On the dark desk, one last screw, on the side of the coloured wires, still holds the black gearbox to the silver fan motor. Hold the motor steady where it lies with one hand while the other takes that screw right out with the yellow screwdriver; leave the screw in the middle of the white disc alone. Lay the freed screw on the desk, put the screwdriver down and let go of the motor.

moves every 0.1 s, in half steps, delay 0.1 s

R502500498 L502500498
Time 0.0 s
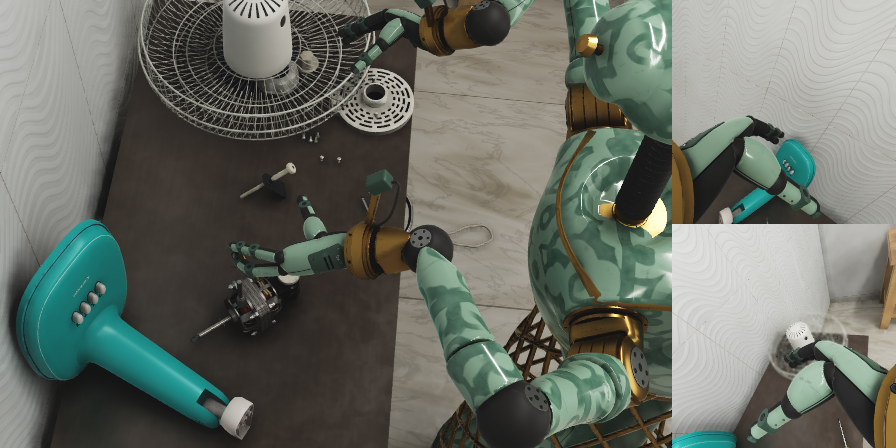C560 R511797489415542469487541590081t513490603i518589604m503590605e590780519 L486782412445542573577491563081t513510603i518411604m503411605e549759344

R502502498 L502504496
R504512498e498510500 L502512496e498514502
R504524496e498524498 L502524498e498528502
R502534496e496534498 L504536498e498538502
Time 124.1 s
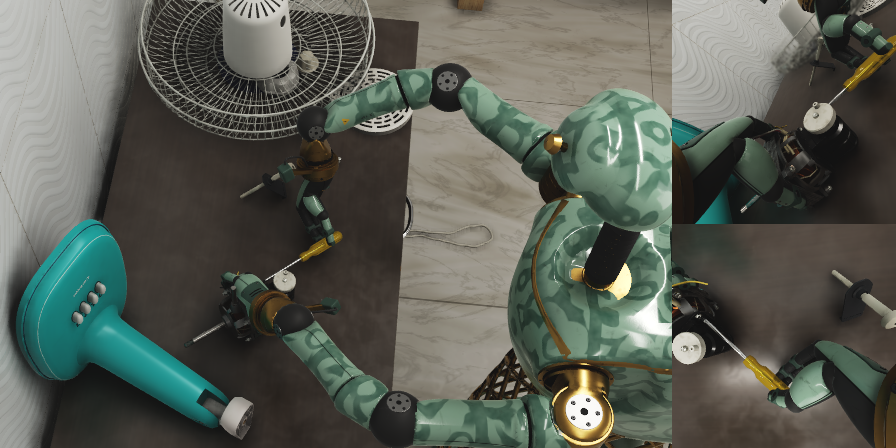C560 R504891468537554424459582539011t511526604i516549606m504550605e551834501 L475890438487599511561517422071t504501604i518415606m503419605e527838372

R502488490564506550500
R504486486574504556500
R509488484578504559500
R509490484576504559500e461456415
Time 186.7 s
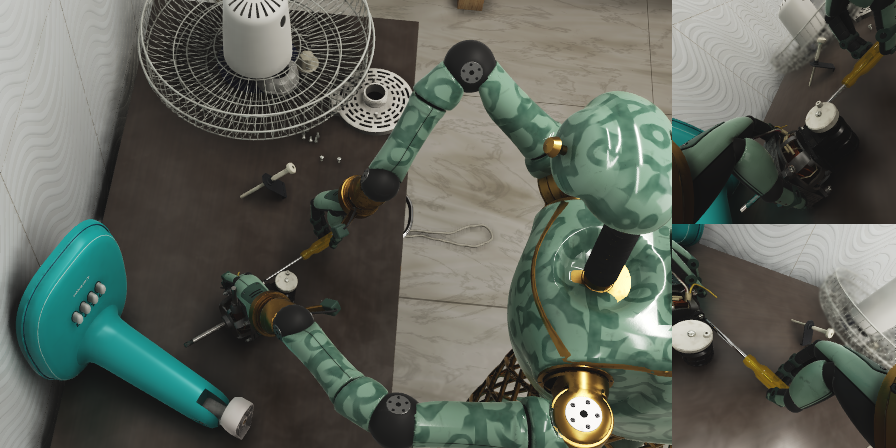C560 R505889468503595468436527572010t514527604i518550606m504549605e554806490 L475890438488599512560517422071t504501603i519416606m504419605e527838372

R498504504463498471500
R500502502477498483500
Rt502518494i499488496m500494497
hold
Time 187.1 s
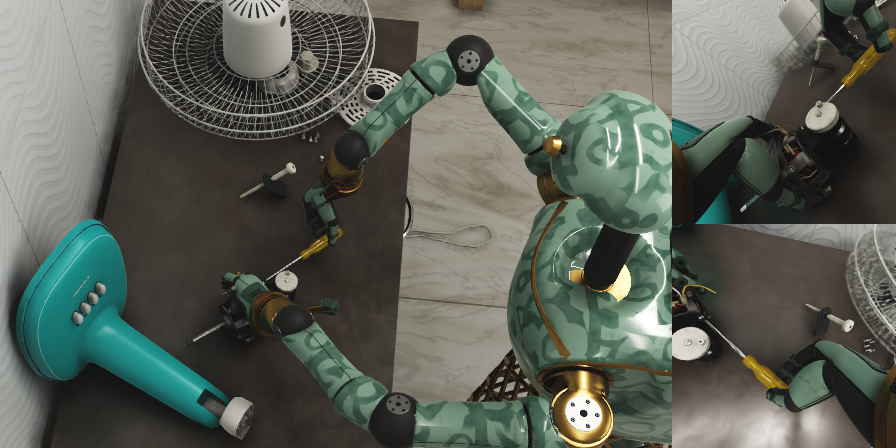C560 R505889469519583448442552563010t514527604i518550606m504549605e555814499 L475890438488599512560517422071t503501603i519416606m504419605e527838372

hold
hold
R500504500481500483500
R498506502461500469500
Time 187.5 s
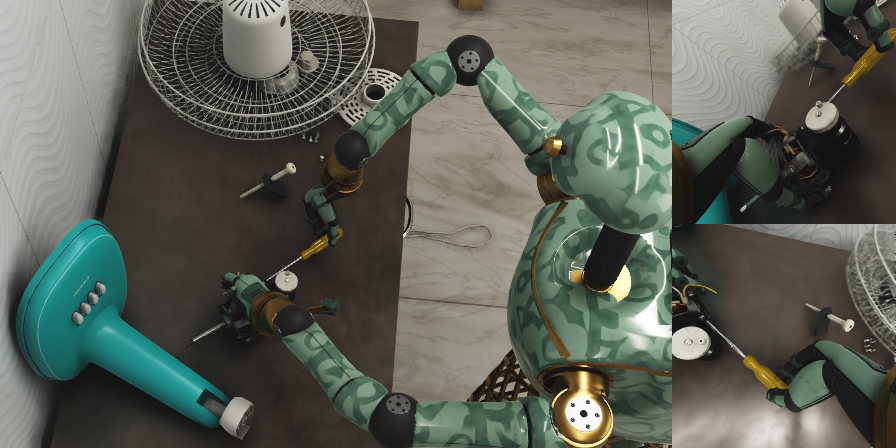C560 R505889468520582447443554562010t513527604i517550606m504549605e555814499 L475890438488599512560517422071t503500603i519416606m504419605e527838372

R498508504455500467500
R500508502457498467500
R500508500459498469500
R500506500465500475500
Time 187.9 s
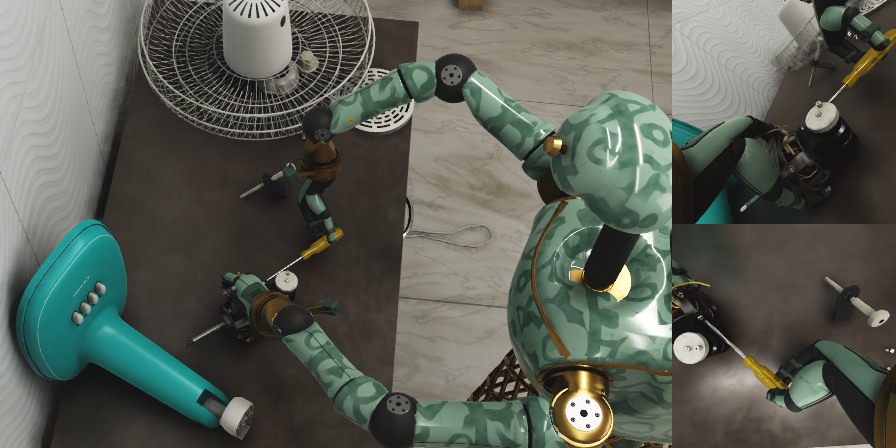C560 R505890469538552424461584538010t513527604i517550606m504549605e552827501 L475890438488599512560517422071t503501603i519416606m504419605e527838372

R502502500480500485500
R502500498494500496500
hold
hold
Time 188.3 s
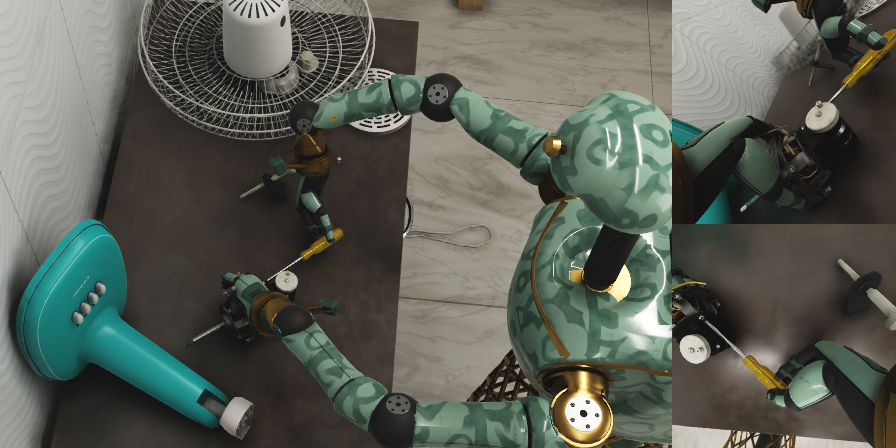C560 R505890468543538418469591526010t513527604i517550606m504549605e548835498 L475890438488599512560517422071t503501603i519416606m504419605e527838372

hold
hold
hold
R504500496
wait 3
